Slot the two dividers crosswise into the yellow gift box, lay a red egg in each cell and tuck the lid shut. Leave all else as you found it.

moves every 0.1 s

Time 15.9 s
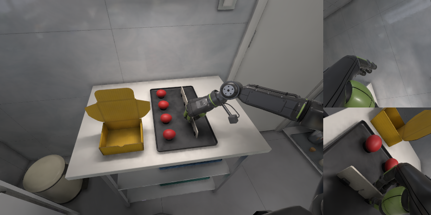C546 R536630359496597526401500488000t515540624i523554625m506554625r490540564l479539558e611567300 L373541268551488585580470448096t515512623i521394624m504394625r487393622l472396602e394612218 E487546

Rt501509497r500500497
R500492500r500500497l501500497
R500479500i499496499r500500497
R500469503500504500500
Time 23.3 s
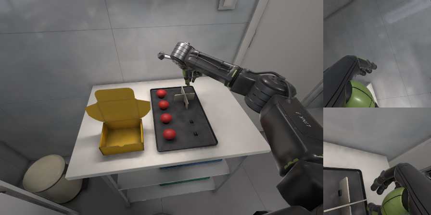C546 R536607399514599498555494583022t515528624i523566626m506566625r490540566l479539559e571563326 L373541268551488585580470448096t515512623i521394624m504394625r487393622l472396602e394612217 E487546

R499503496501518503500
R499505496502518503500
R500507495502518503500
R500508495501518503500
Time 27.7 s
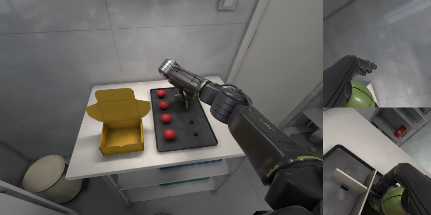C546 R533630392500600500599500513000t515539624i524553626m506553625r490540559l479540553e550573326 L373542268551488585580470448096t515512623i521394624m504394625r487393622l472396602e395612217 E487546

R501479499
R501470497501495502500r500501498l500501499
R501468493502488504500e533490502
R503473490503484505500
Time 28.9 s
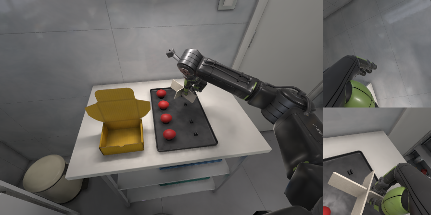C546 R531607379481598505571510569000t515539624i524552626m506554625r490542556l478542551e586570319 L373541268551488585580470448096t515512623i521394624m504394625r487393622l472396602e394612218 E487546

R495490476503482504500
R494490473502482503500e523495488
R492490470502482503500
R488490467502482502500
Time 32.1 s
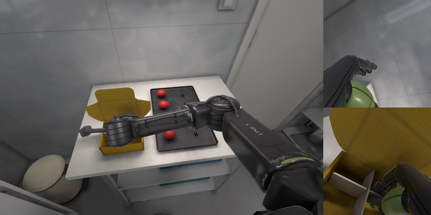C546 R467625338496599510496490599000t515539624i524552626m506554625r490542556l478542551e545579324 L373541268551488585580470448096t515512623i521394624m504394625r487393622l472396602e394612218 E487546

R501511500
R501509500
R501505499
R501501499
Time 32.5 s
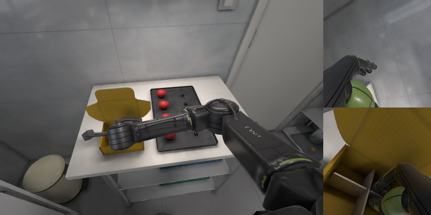C546 R467629338496599510496490599000t515539624i524552626m506554625r490542556l478542551e545581323 L373541268551488585580470448096t515512623i521394624m504394625r487393622l472396602e394612218 E487546

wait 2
Rt501504499i499497499m500498499
Rt501500500i500499500m500499500
Rt500498500i500502500m500502500
Rt500496500i500504500m500505500
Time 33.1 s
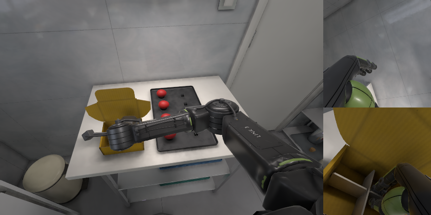C546 R467629338496599510496490599001t514537625i524552626m506555626r490542556l478542551e545581323 L373541268551488585580470448096t515512623i521394624m504394625r487393622l472396602e394612218 E487546

Rt500491500i500513500m500510500r500499502l500499501
Rt501491500i500516499m500507500r500498506l500500503
Rt501496500i500512499r500499505l500499503
Ri500502499l501498506
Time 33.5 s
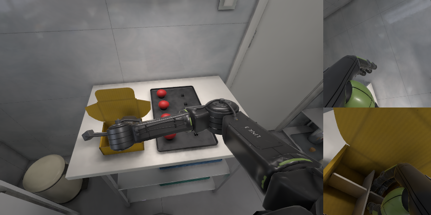C546 R467629338496599510496490599021t515529624i523566626m506563625r490541560l478541554e545581323 L373541268551488585580470448096t515512623i521394624m504394625r487393622l472396602e395612218 E487546

Rt500502500r500500502
Rr500500502l500500503
R501494500r500500502l500500502
R501486500r500500502
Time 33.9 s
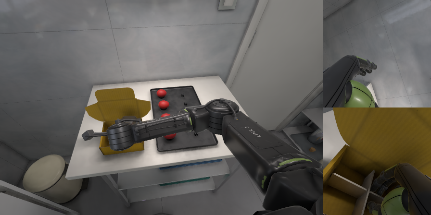C546 R467629338496599510496490599018t515530625i523564625m506563625r490541563l478540558e545581323 L373541268551488585580470448096t515512623i521394624m504394625r487393622l472396602e394612218 E487546

R502476499r500500502e498487504
R503468498r500500502l501500501e499482506
R513467495502500501500
R530473489505500501500
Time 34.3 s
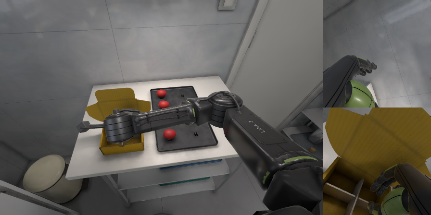C546 R469617337496599512496488599018t515530625i523564625m506563625r490541565l479539560e547575325 L373542268551488585580470448096t515512623i521394624m504394625r487393622l472396602e395612218 E487546

R543481489507500502500
R550491493508500502500
R549497505509500502500e548494497
R542498522509500502500
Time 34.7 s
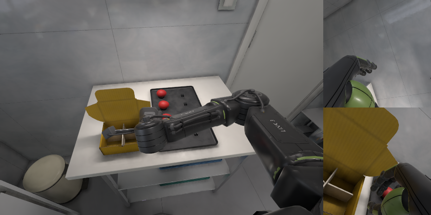C546 R488611336493597524496476597018t515530625i523564625m506563625r490541566l479539560e565573325 L373541268551488585580470448096t515512623i521394624m504394625r487393622l472396602e394612218 E487546

R531498536508500502500
R521499543507499502500
R514498548506499502500e525490494
R510498550506499501500e517491496
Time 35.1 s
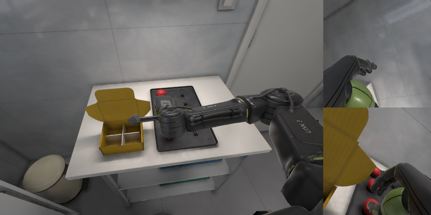C546 R498611354490593534496465594018t515530625i523564625m506563625r490541566l479539560e581569322 L373541268551488585580470448096t515512623i521394624m504394625r487393622l472396602e394612218 E487546

R508498550506499501500e510494497
R506498550505499502500e505495499
R506499551505499502500
R505501551506499502500
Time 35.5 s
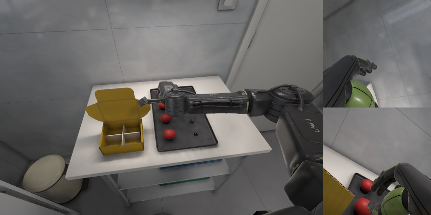C546 R501611377488590541495458591018t515530625i523564625m506563625r490541566l479539560e584567321 L373541268551488585580470448096t515512623i521394624m504394625r487393622l472396602e394612218 E487546

R504504550506499502500
R503508548505499502500e488504504
R502512541504500501500e486504504
R500515528503500501500
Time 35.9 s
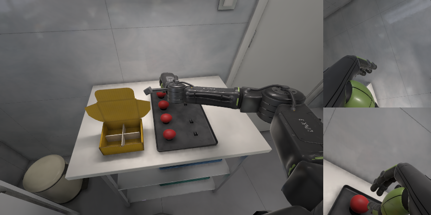C546 R503614398486587547495452587018t515530625i523564625m506563625r490541566l479539560e580569322 L373542268551488585580470448096t515512623i521394624m504394625r487393622l472396602e394612217 E487546

R499515515
hold
hold
hold
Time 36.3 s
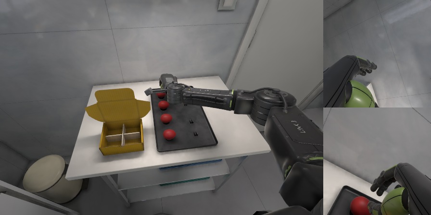C546 R503619402486586548495451587018t515530625i523564625m506563625r490541566l479539560e577572322 L373542268551488585580470448096t515512623i521394624m504394625r487393622l472396602e395612217 E487546

R501499499501500500500
hold
hold
Rt500499500i500502501
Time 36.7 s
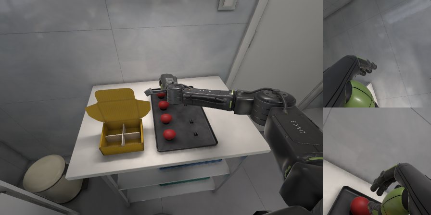C546 R503619402486586549495450587018t515530625i523564625m506563625r490541566l479539560e577572322 L373542268551488585580470448096t515512623i521394624m504394625r487393622l472396602e395612217 E487546

Rt499490502i499512503m500493494
Rt499475502i497527502m499481476
Rt500465499i496534498m500482462
Rt501469496i493528495m500490463
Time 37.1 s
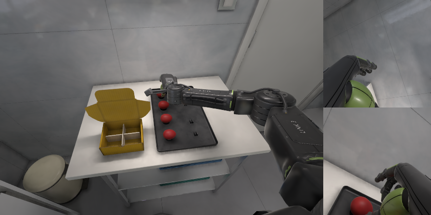C546 R502619402486586549495450587045t514507627i521591628m505544600r490541566l479539560e577572322 L373542268551488585580470448096t515512623i521394624m504394625r487393622l472396602e395612217 E487546

Rm501500476
Rm501500489
Rm501500495
Rt500499500m500500498
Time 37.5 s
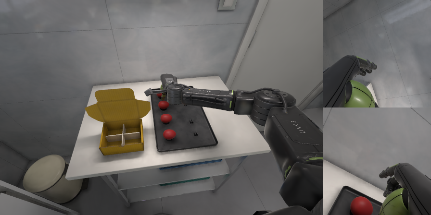C546 R502619402486586549495450587071t515488623i516606623m506543575r490541566l479539560e577572322 L373542268551488585580470448096t515512623i521394624m504394625r487393622l472396602e395612217 E487546

hold
hold
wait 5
R501508502500501500500t500510502i499490502
R500517505500503501500t500517502i500482502
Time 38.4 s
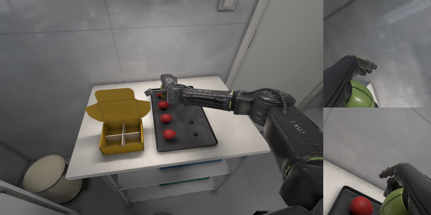C546 R502620403486586549496450587068t515490623i515603624m506544574r490541566l479539560e576573322 L373542268551488585580470448096t515512623i521394624m504394625r487393622l472396602e395612218 E487546

R499520506500504501500t500516501i500484501
R499518506500503500500t500511500i500488500
R500515506t500509500i500495500
R500511505i500495500e492503501
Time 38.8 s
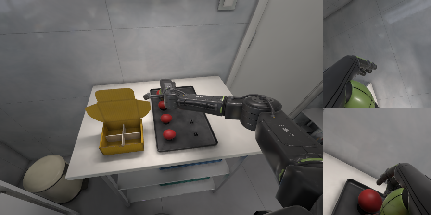C546 R502629406488586549499451587041t515508625i515585625m506544574r490541566l479539560e571578322 L373542268551488585580470448096t515512623i521394624m504394625r487393622l472396602e395612217 E487546

R501506503t500504500m500500499l500500499
Rm501500500
Rt500503500i500496500m500500499
Rt500506500i500493500m500500497r500500497l500500498
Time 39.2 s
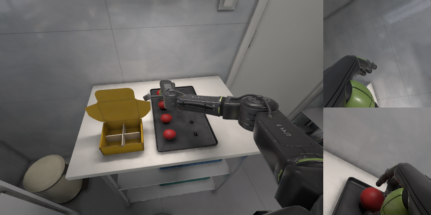C546 R502630407488586549500450587035t515512625i515581625m507544574r490541566l478539559e570578322 L373542268551488585580470448096t515512623i521394624m504394625r487393622l472396602e395612218 E487546

Rl501500497
Rt500508499i500493499m500500497r500500497
Rt500509499i500494499m500500497r500500497l501501498
Rt500509499i500495499m500500497l500501498
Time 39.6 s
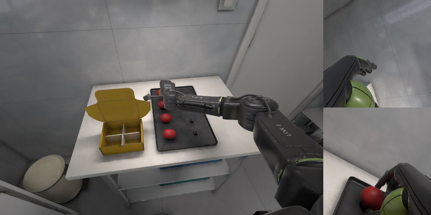C546 R502630406488586549499451587026t515517624i515573625m506544570r490541562l479540556e570578322 L373542268551488585580470448096t515512623i521394624m504394625r487393622l472396602e395612218 E487546

Rt500508499i500495500r500501498
Rt501509499i501493499m500500498r500501498l500500498
Rt500511499i501492499m500500497r500501498
Rt501512498i502490498r500501498l500501498
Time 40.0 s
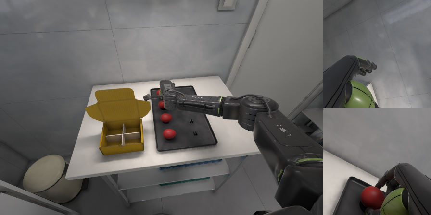C546 R502630406488586549499451587024t515518624i515572625m506544567r490541559l479540554e570578322 L373542268551488585580470448096t515512623i521394624m504394625r487393622l472396602e395612218 E487546

Rt500513498i501489498m500501498r500501498l500501498
Rt501511498i501491498m500501498r500501498
Rt500507499i500495499
R501496500t500506499i500496499m500500501r500500501l501500500
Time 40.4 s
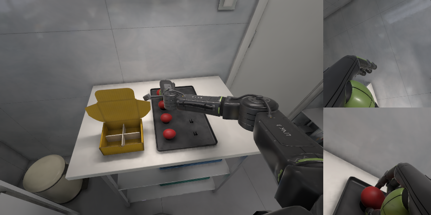C546 R502630406488586549499451587024t515519624i515571625m506545564r490543557l478541552e570578322 L373542268551488585580470448096t515512623i521394624m504394625r487393622l472396602e395612218 E487546

R502485498l501499501
R503473494500499499500m500499502
R505466482500496497500r500499501l500500501
R509466469500493494500i501494499m500500501l500500501e528477498
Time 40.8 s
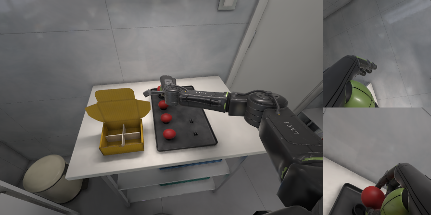C546 R503621403488586549496450587024t515519624i515572625m506544566r490542558l479541553e576573322 L373542268551488585580470448096t515512623i521394624m504394625r487393622l472396602e395612217 E487546

R511471460500491491500e531476495
R511479455499490490500t501507499i501493499e530481492
R510485453499489490500t501509499i501492499m500500499r500501499l500500499e528485490
R510489452499488489500t501510499i501490499m500500498r500501498l500501498e524485490
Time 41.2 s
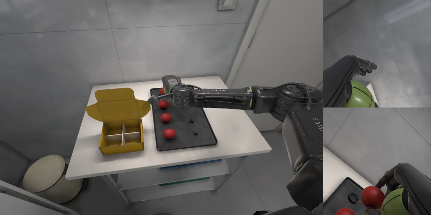C546 R506611387493588548479452585024t515519624i515572625m506544566r490541559l478541553e588564319 L373541268551488585580470448096t515512623i521394624m504394625r487393622l472396602e394612218 E487546

R508492451500488488500t501511498m500500497
R505495450500488487500t501512498i502488498m500501498r499501498
R501497453499488487500
R496499456499487487500e500491500
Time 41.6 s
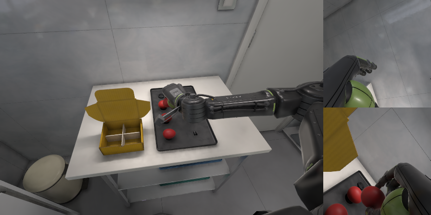C546 R509607364501588547453459578023t515520624i515572626m506545563r490543556l478542551e596560316 L373541268551488585580470448096t515512623i521394624m504394625r487393622l472396602e394612218 E487546

R488501461500487487500i501488497m500500499e490490507
R481502466500488487500
R474503472500489487500t501509499i501490498
R468503477500489487500t501508499i501491499l500500499
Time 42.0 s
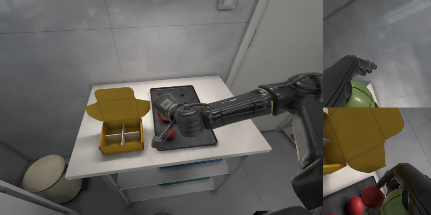C546 R502608350508587548435468569023t515520624i515572625m506545562r489543556l478542551e588557321 L373541268551488585580470448096t515512623i521394624m504394625r487393622l472396602e394611218 E487546

R462503482500488487500t500505499i500495499m500500501l501500500
R458504486500488487500m500499502r500499501l501499501e447492516
R455505489500489487500m500499503r500499502l501499502e443491513
R455505492500490487500t500506499i501494499e445493509
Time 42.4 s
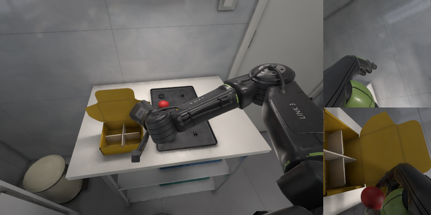C546 R482611342518584551417485554024t515519624i515572625m506544564r490542557l479541552e566555328 L373542268551488585580470448096t515512623i521394624m504394625r487393622l472396602e395612218 E487546

R464508496500491490500t500507499i501493499e458498504
R475509500500494493500t500509499i501492499e471501501
R488505501500497497500t500510499i501491498m500501499r500501499l500501499e484500500
Rt500511499i501489498m500501498r500501498
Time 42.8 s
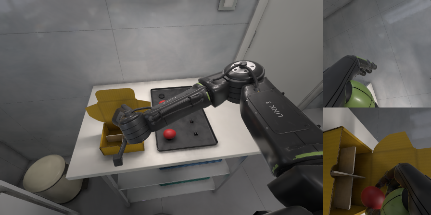C546 R471614342524582553411496546023t515520624i515572625m506544565r490542558l478541553e552554329 L373542268551488585580470448096t515512623i521394624m504394625r487393622l472396602e395612218 E487546

Rt500509499i501490498l500501499
Rt501505499i501494499
Ri501495499m500499501r500499501l501499501
Rm500499502r500499502
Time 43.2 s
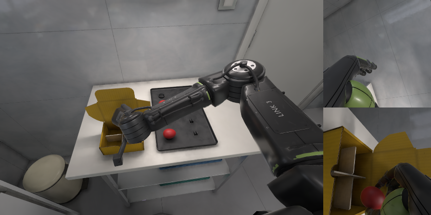C546 R471614342523582553411496546024t515519624i515572625m506544564r490542557l478541552e552554329 L373541268551488585580470448096t515512623i521394624m504394625r487393622l472396602e394612218 E487546

R499503503t500506499l501499502
R495510510500499500500m500500502r500500501
R494516510
R497520506i501494499
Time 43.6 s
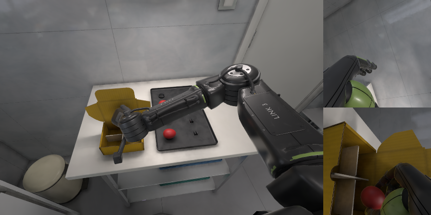C546 R468619345523582553411496545024t515519624i515572625m506544567r490542559l479540554e551557329 L373541268551488585580470448096t515512623i521394624m504394625r487393622l472396602e395612218 E487546

R500519502i500494499
R502518500
R504515501
R506513502
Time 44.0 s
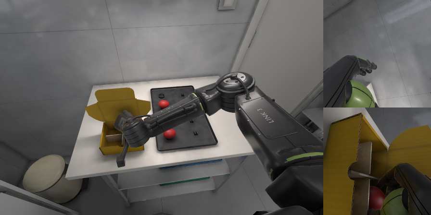C546 R469627346523582553411496545024t515519624i515572625m506544567r490542559l479540554e551562328 L373541268551488585580470448096t515512623i521394624m504394625r487393622l472396602e395612218 E487546

R505509502
R503504500
Ri501493499
Ri501494499
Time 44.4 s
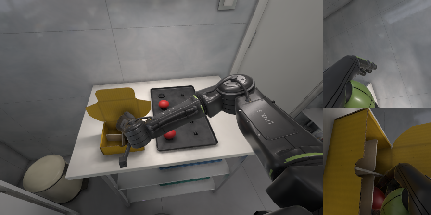C546 R470629347523582553411496545024t515519624i515572625m506544567r490542559l479540554e552564328 L373541268551488585580470448096t515512623i521394624m504394625r487393622l472396602e395612218 E487546

hold
hold
hold
hold
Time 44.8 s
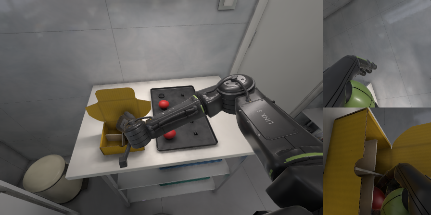C546 R470629347523582553411496545024t515519624i515572625m506544567r490542559l479540554e552564328 L373541268551488585580470448096t515512623i521394624m504394625r487393622l472396602e395612218 E487546

R501498499
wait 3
Rt500503500i500497500
R502499499t499500500i500499500e498497500
R501494499t500498500i500502500e499493501
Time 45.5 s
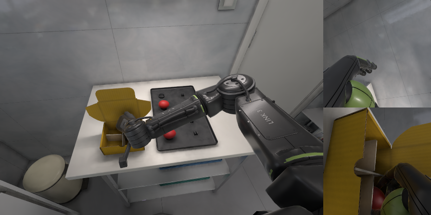C546 R470629346523582553411496545025t515519624i515573626m506544567r490542559l479540554e552564328 L373542268551488585580470448096t515512623i521394624m504394625r487393622l472396602e395612218 E487546

R499485498
R500476495500501501500
R502466491t500501500i500501500m500500503r500500502l500500502
R511468483501504505500i500501500m500499505r500500503l500498503
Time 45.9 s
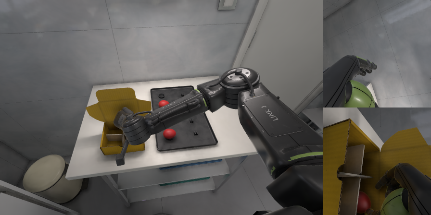C546 R470619345522582553411495546027t515517624i515574625m506544567r490542560l479540554e552558329 L373542268551488585580470448096t515512623i521394624m504394625r487393622l472396602e395612218 E487546

R524477473502507510500m500500505r500501503l501498503e517496500
R533487468502510513500m500500504r500500502l501499503e522507499
R535494470502511514500r500500502e520515497
R534498478502511514500m500500502e522517496
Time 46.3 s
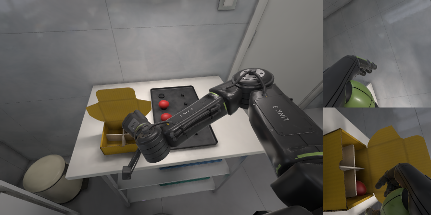C546 R481612332514584553421478556026t515518624i515575625m506544573r490542563l479539558e561560328 L373541268551488585580470448096t515512623i521394624m504394625r487393622l472396602e394612218 E487546

R531499489502512514500r500499501l500500501e523516495
R528500501501512514500r500499501l500500501e526514493
R525499514500512514500r500499501e530510491
R522499526499512514500r500499501e532504490
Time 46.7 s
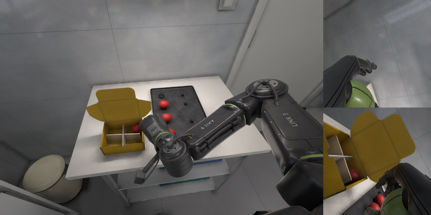C546 R492612331506585553436463567026t515518624i515575625m506544574r490541564l479539559e574566325 L373542268551488585580470448096t515512623i521394624m504394625r487393622l472396602e395612218 E487546

R518498535498512514500r500499501e531500490
R516497541498512514500r500499501e527499490
R515497545498512514500e523498491
R514497547498512514500
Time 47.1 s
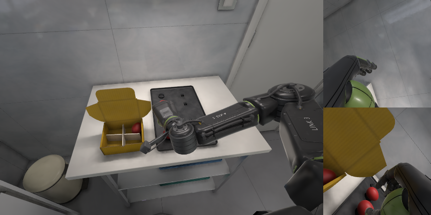C546 R500612350497587550462453580026t515518624i515575625m506544574r490540566l479539559e585565320 L373541268551488585580470448096t515512623i521394624m504394625r487393622l472396602e394612218 E487546

R513498548498512513500
R512502549499511513500
R511507549499511514500e501505498
R508511541499509511500
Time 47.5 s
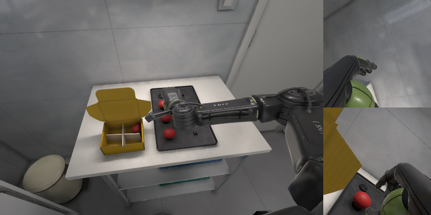C546 R505613372488587549487450586026t515518624i515575625m506544574r490540566l479539559e589567318 L373541268551488585580470448096t515512623i521394624m504394625r487393622l472396602e394612218 E487546

R504516528499506507500
R501515515500503504500
R500507505
R501500500
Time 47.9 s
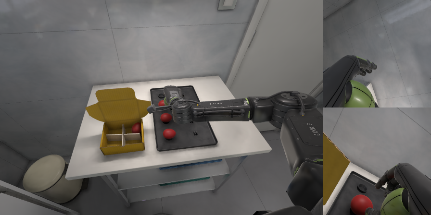C546 R506619380485586549495450587026t515518624i515575625m506544574r490540566l479539559e587570318 L373541268551488585580470448096t515512623i521394624m504394625r487393622l472396602e394612217 E487546

R501499499500500500500
R501499499
hold
R500503501t500494500i500506500
R500512505
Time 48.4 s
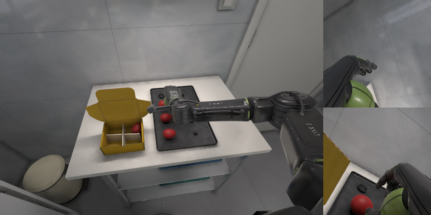C546 R506619380485586549495450587028t515517624i515577625m506544574r490540566l479539559e587571318 L373541268551488585580470448096t515512623i521394624m504394625r487393622l472396602e394612218 E487546

R499518507
R498519508500501500500
R499516508e491506502
R499514507
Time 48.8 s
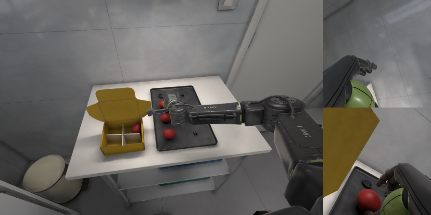C546 R505628384486586548496451587034t515513624i515581625m506544574r490540566l479539559e584575319 L373541268551488585580470448096t515512623i521394624m504394625r487393622l472396602e394612217 E487546

R499508505
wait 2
R501500500t501500500
hold
Rt501502500i500495500
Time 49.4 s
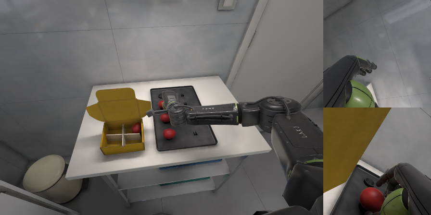C546 R504630385486586549496450587035t514512624i515581625m506544574r490540566l479539559e582576319 L373542268551488585580470448096t515512623i521394624m504394625r487393622l472396602e394612218 E487546

Rt501501500
Ri500495500
Ri500495500
Ri500495500
